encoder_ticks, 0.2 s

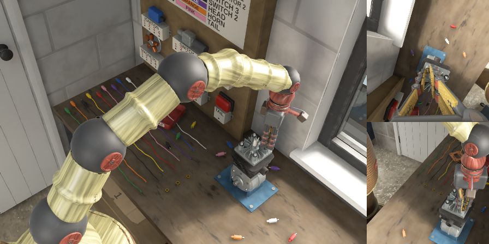R joints 35 35 23 65 1 56 -118, 621 -411 259, 1 1 -100, -99 12 -1, 11. Torso joints 334. Base. Camera -320 -410 1306, 65 21 -73, 32 -95 2
2448,2448,2308,2787,2057,2689,701,11,334,0,0,2048

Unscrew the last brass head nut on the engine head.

2446,2447,2309,2788,2053,2688,374,7,334,0,0,2048
